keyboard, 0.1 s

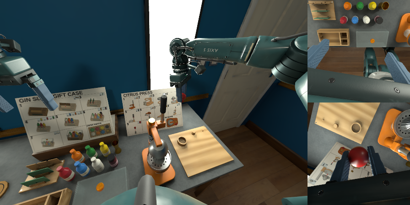R 130 268 395, 17 98 -12, -60 1 -80, 35. L -338 175 215, 0 100 1, 100 0 6, 110. Base. Camera 618, 0 60 80, 100 0 0

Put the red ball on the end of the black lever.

R> a6 r8 w3 q11 x35
